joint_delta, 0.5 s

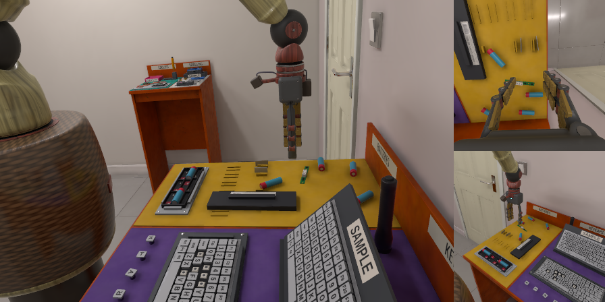R joints 10 34 29 76 0 40 16, 672 -114 69, 0 0 -100, 44 90 0, 65. Torso joints 256. Camera 346 -828 394, 20 90 -39, 96 -25 -11

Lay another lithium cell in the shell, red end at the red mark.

R506599452385503556503500
